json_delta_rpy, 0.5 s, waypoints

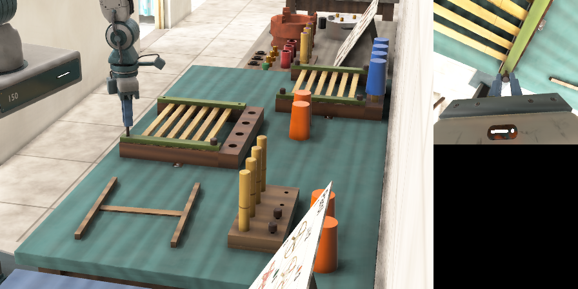R 405 80 876, 0 1 -100, 68 -73 -1, 17. Base. Camera 1368 -1343 1542, -41 82 -40, 89 45 0

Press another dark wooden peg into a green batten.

{"arm": {"position": {"x": -0.4, "y": -0.5, "z": -6.6}, "grip": 0.00}}
